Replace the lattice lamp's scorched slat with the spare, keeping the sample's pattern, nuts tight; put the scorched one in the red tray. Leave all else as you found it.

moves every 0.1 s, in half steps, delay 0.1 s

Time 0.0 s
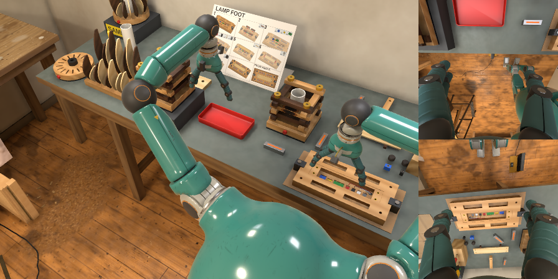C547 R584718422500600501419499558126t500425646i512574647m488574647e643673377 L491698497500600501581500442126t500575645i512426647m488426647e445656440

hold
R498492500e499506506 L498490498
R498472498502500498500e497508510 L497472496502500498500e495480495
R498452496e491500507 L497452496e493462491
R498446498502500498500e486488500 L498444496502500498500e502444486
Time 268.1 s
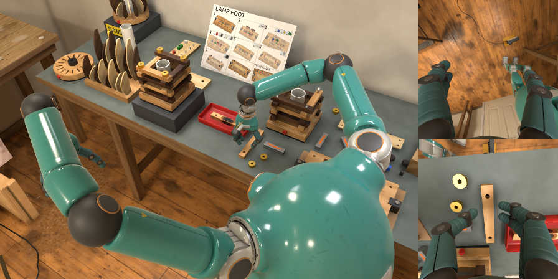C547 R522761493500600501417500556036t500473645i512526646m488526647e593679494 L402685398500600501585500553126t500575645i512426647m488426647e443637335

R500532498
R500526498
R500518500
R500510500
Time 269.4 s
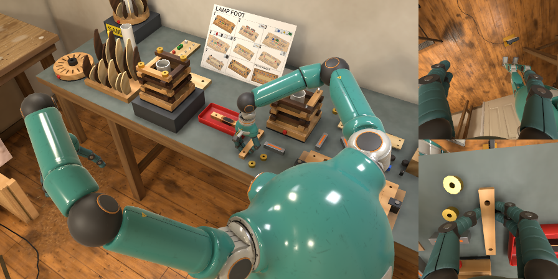C547 R522768492500600500418500557020t500481647i512518648m488518648e592683494 L402685398500600501585500553126t500575645i512426647m488426647e443637335

hold
Rt500519492i500485495m500485494
Rt500518493
hold
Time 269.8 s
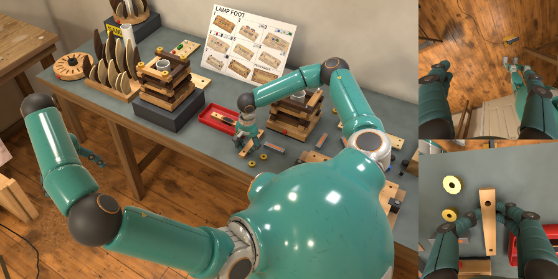C547 R522768492500600500418500557018t500482644i512518646m488518646e592683494 L402685398500600501585500553126t500575645i512426647m488426647e443637335

hold
hold
hold
R500484500
R500464500
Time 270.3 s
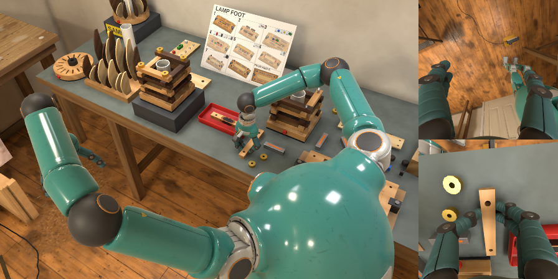C547 R522768492500600500418501557019t500482645i512518646m488518646e592683494 L402685398500600501585500553126t500575645i512426647m488426647e443637335

R500438500502502500500
R500416500500508500500
R500402500500520500500e513446491
R500396502500532500500e511442489
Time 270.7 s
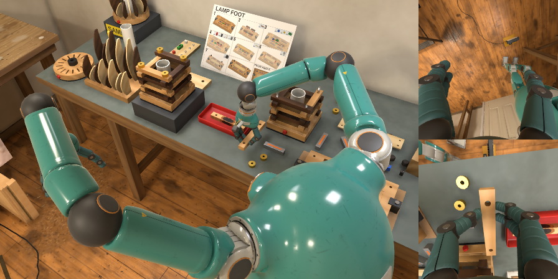C547 R522753492500600500420500561019t500482645i512518646m488518646e594677493 L402685398500600501585500553126t500575645i512426647m488426647e443637335

R500394502500540500500e510444487
R502394504500546500500e510448485
R512400514500548498500e514454486
R527414527500548498500e526462487
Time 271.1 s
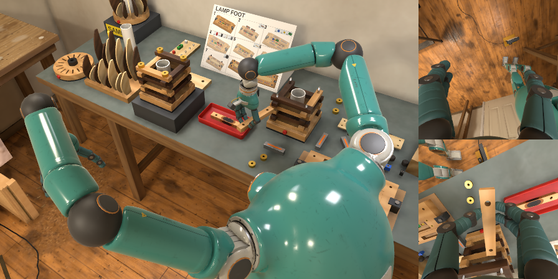C547 R523730493499600500443500582019t500482645i512518646m488518646e597665491 L402685398500600501585500553126t500575645i512426647m488426647e443638335

R547438546500550500500e542474489
R563462564500550500500
R572484573500548500500
R576498576500548498500
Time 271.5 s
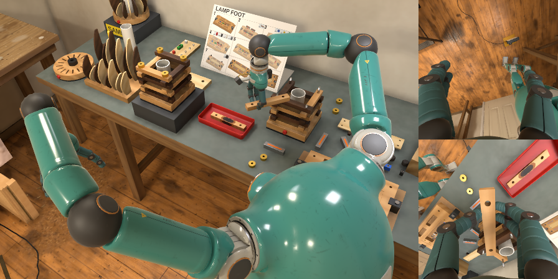C547 R534718504500600500477500597018t500482645i512518646m488518646e605659488 L402685398500600501585500553126t500575645i512426647m488426647e443638335

R574500575500548498500
R574500575500548500500
R574502575502548500500e535502492
R574500575502548498500e525500493
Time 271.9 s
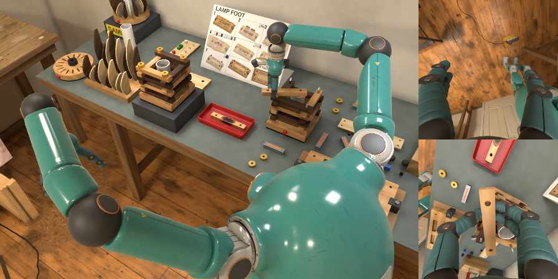C547 R550718521499600499513501599018t500482645i512518646m488518646e616661487 L402685398500600501585500553126t500575645i512426647m488426647e443638335

R574498573500548498500e521504494
R572500571500546500500
R563504564502540500500
R550506550502530498500
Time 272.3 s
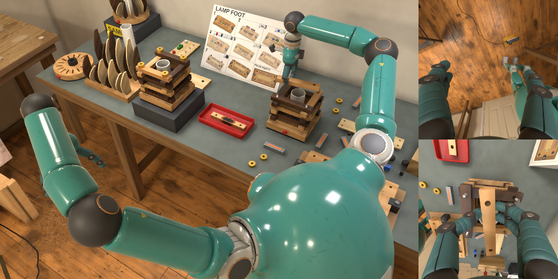C547 R566718537499600499546501589018t500482645i512518646m488518646e620662486 L402685398500600501585500553126t500575645i512426647m488426647e443638335

R532512532500518498500
R514514516
R503510504
hold
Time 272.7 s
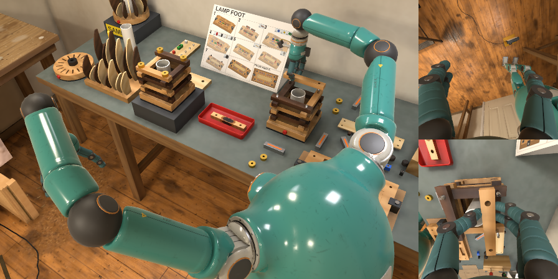C547 R572721543500600500556500583018t500482645i512518646m488518646e621664487 L402685398500600501585500553126t500575645i512426647m488426647e443638335

hold
hold
R500500500500502500500
hold
hold
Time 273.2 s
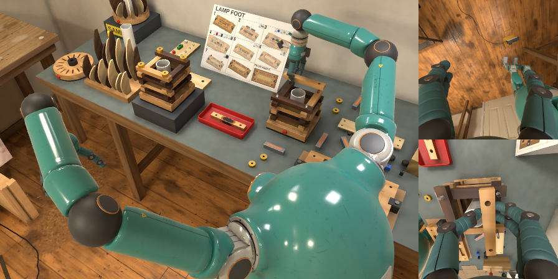C547 R572721543500600500557500582018t500482645i512518646m488518646e621664487 L402685398500600501585500553126t500575645i512426647m488426647e443638335

R507504513
R513510526
R513512526
R508512517
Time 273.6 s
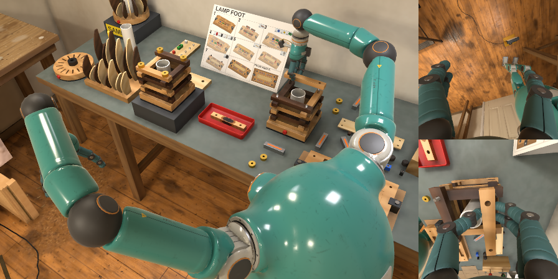C547 R573722545500600500557500582018t500482645i512518646m488518646e620665488 L402685398500600501585500553126t500575645i512426647m488426647e443638335

R505512509
R502512502
R500512500
R500512500
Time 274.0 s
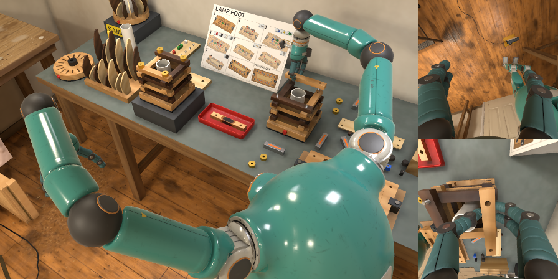C547 R574725548500600500557500582018t500482645i512518646m488518646e619667488 L402685398500600501585500553126t500575645i512426647m488426647e443638335

hold
hold
hold
R500502498
R500504498
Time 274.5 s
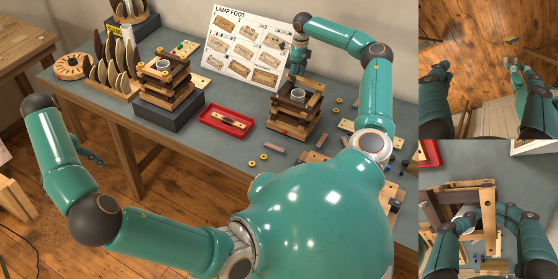C547 R574726548500600500557500582018t500482645i512518646m488518646e619667488 L402685398500600501585500553126t500575645i512426647m488426647e443638335

R500510500
R500512500
R500510500
R500506500
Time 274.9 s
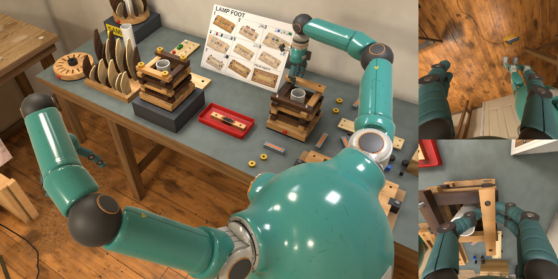C547 R574728548500600500557500582018t500482645i512518646m488518646e620668489 L402685398500600501585500553126t500575645i512426647m488426647e443638335

R500504500
hold
R500502500
hold
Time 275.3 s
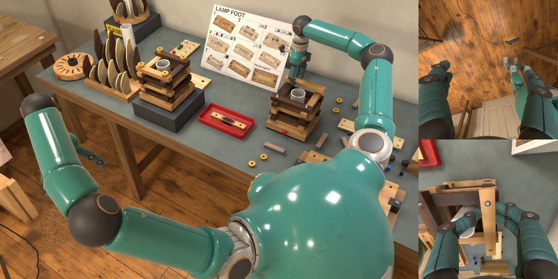C547 R574729548500600500557500582018t500482645i512518646m488518646e620668489 L402685398500600501585500553126t500575645i512426647m488426647e443638335

R500500500
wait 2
R500506500
R500514500
R500516500e498498500
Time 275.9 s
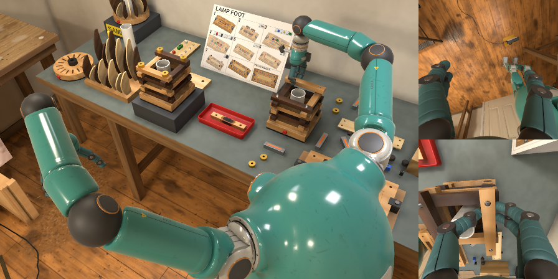C547 R574730548500600500557500582018t500482645i512518646m488518646e620669489 L402685398500600501585500553126t500575645i512426647m488426647e443638335

R500512500
R500506500
hold
hold
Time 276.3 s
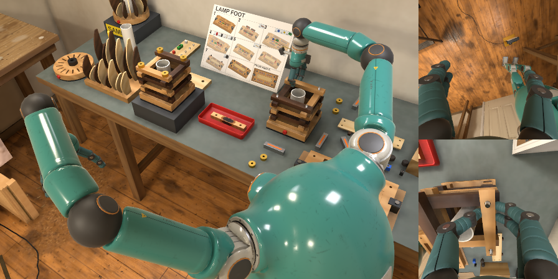C547 R574732548500600500557500582018t500482645i512518646m488518646e620668489 L402685398500600501585500553126t500575645i512426647m488426647e443638335

R500506500t500513495i500488496m500489496
Rt500505499i500496499m500496499
Rt500499500i500501500m500501500
Rt500498500i500502500m500502500
Rt500497500i500503500m500503500
Rt500496500i500504500m500504500
Rt500493500i500508501m500506500
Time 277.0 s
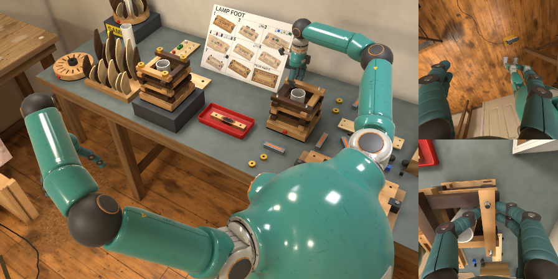C547 R574732548500600500557500582023t500479645i512519646m488520646e620669489 L402685398500600501585500553126t500575645i512426647m488426647e443638335

Rt500495500i500509501
Ri500509501
Ri500508501
Ri500502500
